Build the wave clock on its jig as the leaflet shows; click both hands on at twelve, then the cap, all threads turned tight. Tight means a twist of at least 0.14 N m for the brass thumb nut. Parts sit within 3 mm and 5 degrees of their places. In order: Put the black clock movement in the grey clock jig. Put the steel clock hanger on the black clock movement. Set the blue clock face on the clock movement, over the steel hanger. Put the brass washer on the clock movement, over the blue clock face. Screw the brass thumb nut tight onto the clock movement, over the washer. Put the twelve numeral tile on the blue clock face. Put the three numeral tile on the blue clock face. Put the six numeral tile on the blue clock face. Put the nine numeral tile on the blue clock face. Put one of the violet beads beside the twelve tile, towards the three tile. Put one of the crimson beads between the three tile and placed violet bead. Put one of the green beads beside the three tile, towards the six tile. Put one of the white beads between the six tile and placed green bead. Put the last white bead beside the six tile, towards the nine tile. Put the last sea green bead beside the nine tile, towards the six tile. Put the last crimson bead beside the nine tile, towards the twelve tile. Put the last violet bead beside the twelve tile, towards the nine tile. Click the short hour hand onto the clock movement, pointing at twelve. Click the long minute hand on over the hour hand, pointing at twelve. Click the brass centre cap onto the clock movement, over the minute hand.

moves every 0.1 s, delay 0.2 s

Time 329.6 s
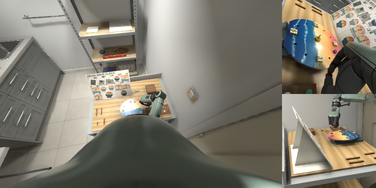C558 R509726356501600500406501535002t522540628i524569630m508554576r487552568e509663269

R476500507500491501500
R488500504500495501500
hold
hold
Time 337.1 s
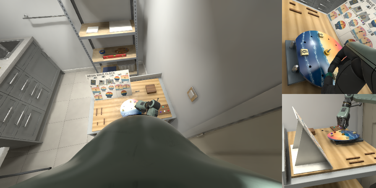C558 R498725340501600500416501555002t523540628i524570630m508554576r487551568e501666245

hold
R500505499
R499509499
R499509499
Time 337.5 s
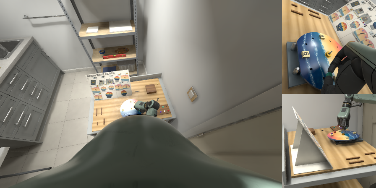C558 R497725339500600500416500554002t523540628i524570630m508554576r487551568e500666245

R500506500
R500504500
hold
hold
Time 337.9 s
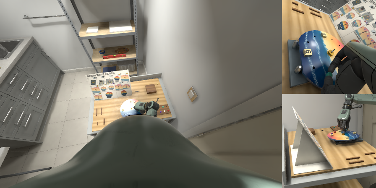C558 R497729339500600500416500554002t523540628i524570630m508554576r487551568e500666245

R500502500t501506498i501494497r500501500
R500503500t500502499i500498499
Rt500499500i500501500r500499500
R500500500r500499500
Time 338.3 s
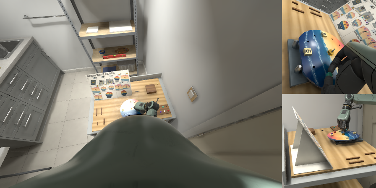C558 R497729339500600500416500554002t523540628i524570630m508554576r487551567e500666245

Rt500499500i500501500
R500499500t500499500i500501500
R500492500t500497500i499503500
R501486500t500496500i499504499
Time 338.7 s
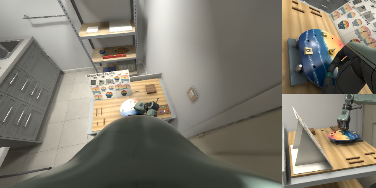C558 R497730339500600500416500554004t522539628i524571631m508554576r487550568e500666245

R511486498500503500500t500497500m500499502r500500502
R522489496500507500500t500499500i500502500m500499506r500499506
R534494495500510500500t500501500m500500507r500499508
R542499495499512500500m500500507
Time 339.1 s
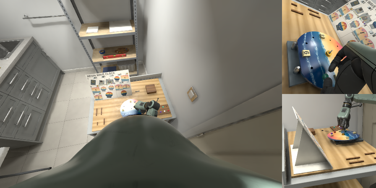C558 R499725339500600500417500556010t522536628i524575630m508554576r487550568e500666244

R542504495499512500500m499500507r500499506
R536509495500511499500m499499506r500499504
R523517497500507499500r500499503
R510521498499503499500r500500502
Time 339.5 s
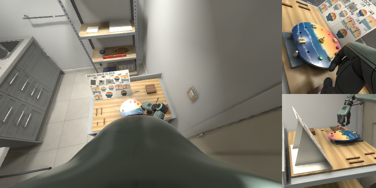C558 R515724337499600500428499569009t522536628i524576630m508553585r487549576e500666244

R503514500m500500501
hold
R499500500
hold
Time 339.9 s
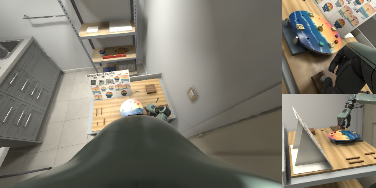C558 R522731336500600499433500574008t522536628i524576630m508553589r487548580e501666244

hold
hold
R500510500
R500518500
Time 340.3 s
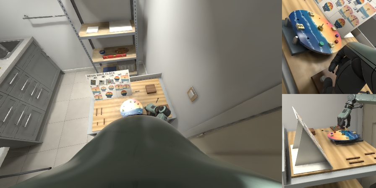C558 R522731336500600500433500574008t522536628i524576630m508553589r487548580e500666244

R500517500
R500512500
R500507500501500500500
hold
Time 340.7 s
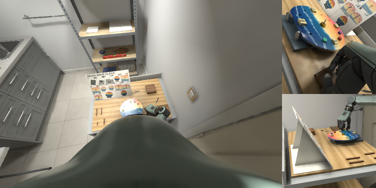C558 R522737335500600499433501574008t522536628i524576630m508553589r487548580e501666245

hold
Rt500501500i500499500
Rt500504500i500495500
hold
Rt500504500i500495500
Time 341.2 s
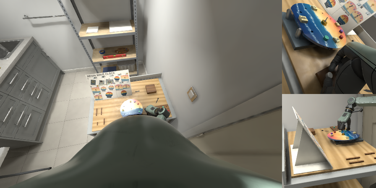C558 R522739335500600500433500574008t522536628i524576630m508553589r487548580e501666245

Ri501495500
Rt500499499i500498499
Rt501502498i501496498m500500497r500500497
Rt501506496i501494496m500500496r500500496
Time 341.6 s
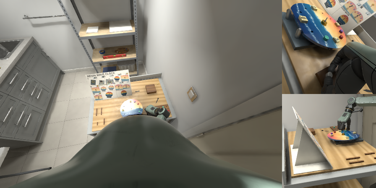C558 R522739336500600500433500574003t522540629i524571631m508553589r487548580e501666245

Rt501507497
Rt501509497i501492497m500500496r500500496
Rm500500496
Rr500500497
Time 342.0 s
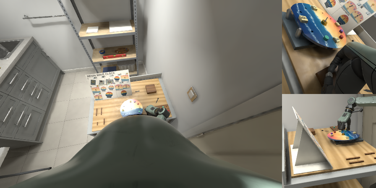C558 R522739335500600500433500574002t523540627i524570630m508553586r487548576e501666245

Rm500500496r500501497
R500499500m500500496r500501497
R500496500
R500492500m500500497r500501497
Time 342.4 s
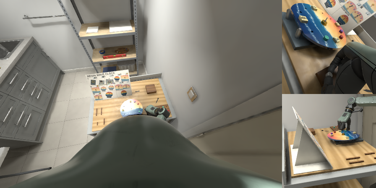C558 R522739335500600500433500574001t523540628i524570630m508553581r487549573e501666245

R500488500
R499485500m500501498r500501498
R495477499500499500500r500501498
R488470498500497500500
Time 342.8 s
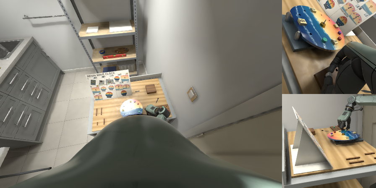C558 R522735335500600500433500574001t523540628i524570631m508553577r487550569e501666244

R472480495500493500500
R455494492499490500500
R448500491499488501500
R450501492500488501500
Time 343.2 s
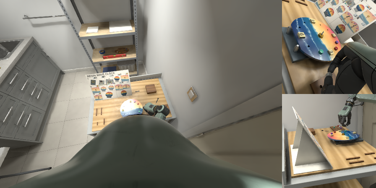C558 R515725334501600501429500570002t523540628i524570631m508554576r487551567e499666241

R460501493500490501500
R471500494500493501500
R484500497500496501500
hold
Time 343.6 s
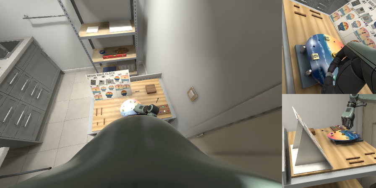C558 R495725331501600500418501557002t523540628i524570631m508554576r487551567e498666235

hold
hold
R500505500
R500510500
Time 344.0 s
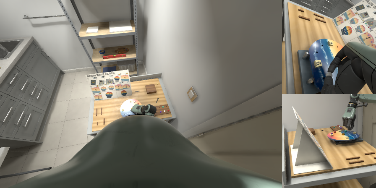C558 R490725330501600500416501554002t523540628i524570631m508554576r487551567e498666235

R500509500
R500506501
R500504500
R500501500
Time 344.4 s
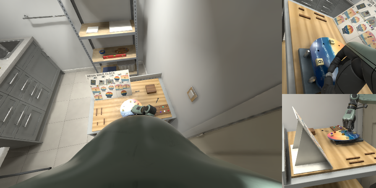C558 R490728330500600500416500554002t523540628i524570631m508554576r487551567e498666235

hold
hold
hold
R500493500
R500487500
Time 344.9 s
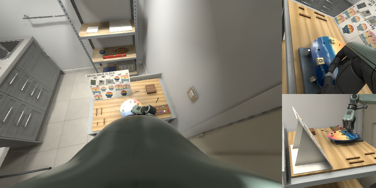C558 R490729330500600500416500554002t523540628i524570631m508554576r487551567e498666235

R500490500
hold
R500500500
hold
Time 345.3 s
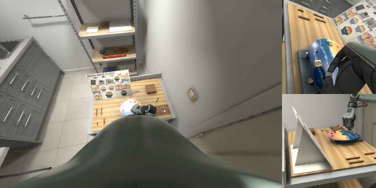C558 R490725330500600500416500554002t523540628i524570631m508554576r487551567e498666235

R500501500
R500505501
R500510501
R500510501t501507497i502491495r500501500
R500507501
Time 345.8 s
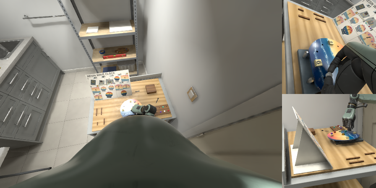C558 R490727331500600500416500554002t523540628i524570631m508554576r487551567e498666235

hold
hold
R500495500
R500489500
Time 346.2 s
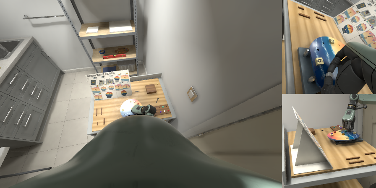C558 R490729331500600500416500554002t523540628i525569630m508554576r487552567e498666236

R500491500
hold
hold
hold
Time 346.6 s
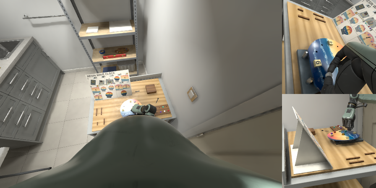C558 R490726331500600500416500554002t523540628i525569630m508554576r487552567e498666235

R501505500
R501509499
R501508499
R500506499
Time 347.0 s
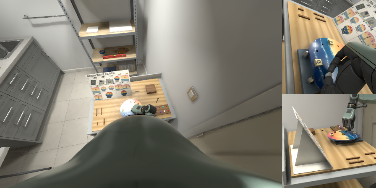C558 R491728331500600500416500554002t523540628i525569630m508554576r487552567e498666235

R500504500
R500503500
R500503500500500500500
hold
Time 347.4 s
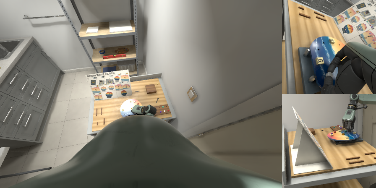C558 R491729331500600500416500554002t523540628i525569630m508554576r487552567e498666236

R500501500
R500495500
R500490500
R500491500
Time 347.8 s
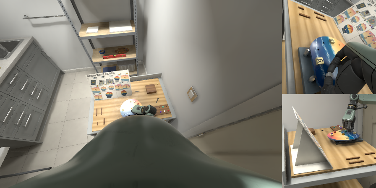C558 R491729331500600500416500554002t523540628i525569630m508554576r487552567e498666235

hold
hold
hold
R499505501
